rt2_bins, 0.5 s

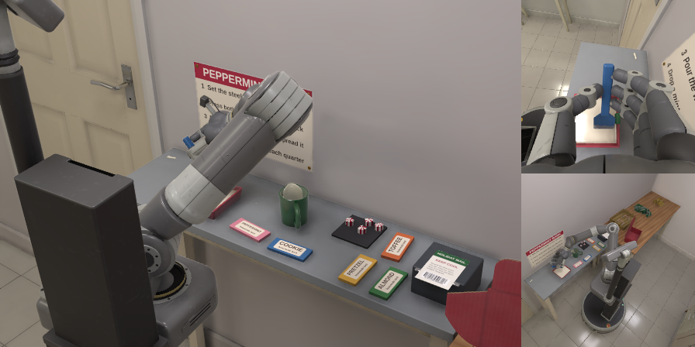R 511 228 148, 4 76 -65, 100 -1 5, 12, tips 0 -20 175, 30 16 177, 0 15 178, -30 14 178. Camera -762 -854 1049, 71 49 -51, 55 -84 -5

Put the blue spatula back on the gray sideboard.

0 112 161 135 99 128 187 255 128 128 128 128 128 128 128 128 128 128 128 128
